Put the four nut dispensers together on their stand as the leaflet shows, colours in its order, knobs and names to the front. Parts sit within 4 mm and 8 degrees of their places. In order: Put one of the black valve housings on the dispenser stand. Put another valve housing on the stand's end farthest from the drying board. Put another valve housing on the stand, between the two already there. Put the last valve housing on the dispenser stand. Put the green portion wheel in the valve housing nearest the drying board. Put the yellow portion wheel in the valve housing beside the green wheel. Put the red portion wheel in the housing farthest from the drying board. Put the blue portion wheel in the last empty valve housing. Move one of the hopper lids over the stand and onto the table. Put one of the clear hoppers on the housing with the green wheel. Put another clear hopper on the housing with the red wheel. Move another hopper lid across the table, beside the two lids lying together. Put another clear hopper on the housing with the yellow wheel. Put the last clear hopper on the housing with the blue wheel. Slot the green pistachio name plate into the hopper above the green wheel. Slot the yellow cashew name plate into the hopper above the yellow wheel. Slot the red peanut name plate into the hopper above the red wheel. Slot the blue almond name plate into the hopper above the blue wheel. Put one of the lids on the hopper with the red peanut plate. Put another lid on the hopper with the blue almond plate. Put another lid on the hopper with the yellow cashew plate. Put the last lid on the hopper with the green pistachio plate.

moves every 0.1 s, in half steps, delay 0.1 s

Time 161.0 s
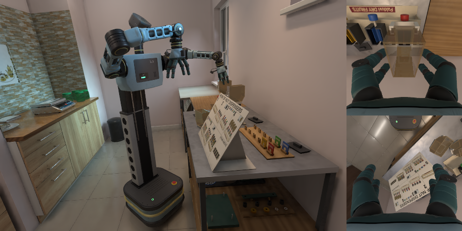C517 R506522508500600500570500571112t519434631i519566631m481566631r481434631e437478475 L605557635526597499502500600068t519542631i519458631m481458631r481542631e523494672

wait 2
L497490499
L496478499
L496454499
L496432499
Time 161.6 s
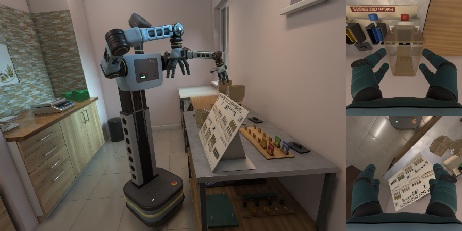C517 R506522508500600500570500571112t519434631i519566631m481566631r481434631e437478475 L605556635526597499502500600070t519543631i519457631m481457631r481543631e523494672

L497406499
L497388499
L498378501
L496376499e521506488
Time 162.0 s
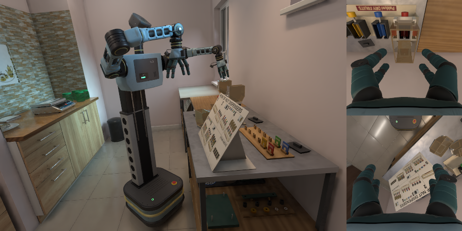C517 R505522508500600500570500571112t519434631i519566631m481566631r481434631e437478475 L605542635526596499502500600070t519543631i519457631m481457631r481543631e522493672

L496384501e525512487
L496396501
L496424501
L497452499
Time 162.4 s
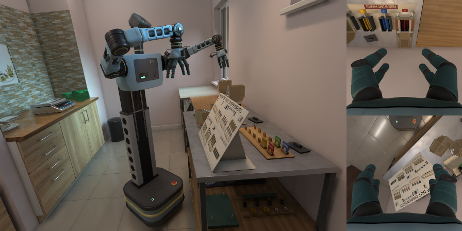C517 R506522508500600500570500571112t519434631i519566631m481566631r481434631e437478475 L605523635526596499502501600070t519543631i519457631m481457631r481543631e526494670

L497476499
hold
hold
hold
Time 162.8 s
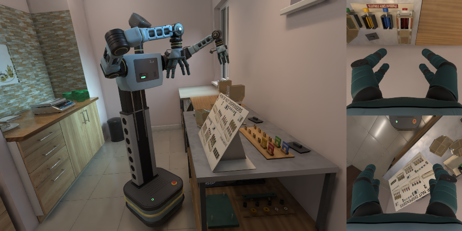C517 R506522508500600500570500571112t519434631i519566631m481566631r481434631e437478475 L605517635526597499502500600070t519543631i519457631m481457631r481543631e528495669

B500500499
L496498499 B501501491
B503501477
B505502460
B506503447
